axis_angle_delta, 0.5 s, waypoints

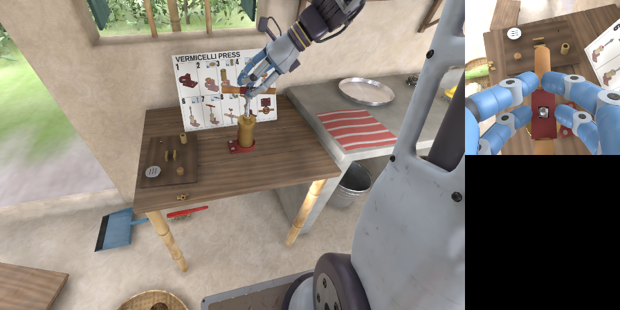R 811 25 303, 19 67 -71, 97 -26 1, 1, tips 19 -10 143, 18 7 143, -18 18 146, -18 -17 147. Camera 309 173 568, 68 -15 -72, -21 -98 0

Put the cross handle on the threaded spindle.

position: 0.0 0.0 0.0; rotation: -0.99 0.15 -0.01 0.4; gripper: 4.5; thumb: 0.0 -2.1 0.3; index: 0.0 2.4 0.4; middle: 0.0 1.4 0.1; ring: 0.0 -1.5 0.1
